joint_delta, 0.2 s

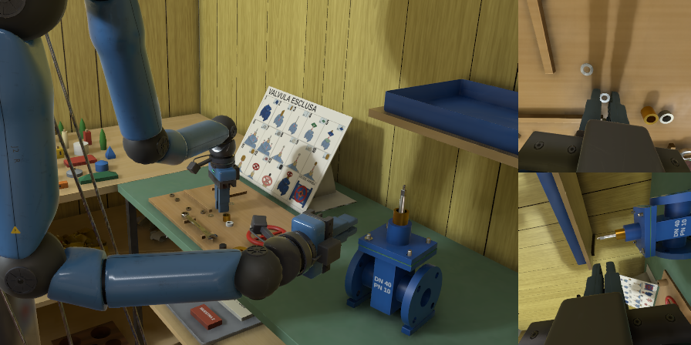R joints -7 -10 101 89 -40 2, 521 -16 1041, 68 73 0, 0 0 -100, 7. L joints 62 7 80 0 -87 -39, 264 568 802, 0 0 -100, 40 -92 0, 14. Torso joints 771. Base. Camera 373 -938 1497, 0 93 -37, 100 1 2

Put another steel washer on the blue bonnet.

R501500500500499500502 L490491543500466510498 B500500500
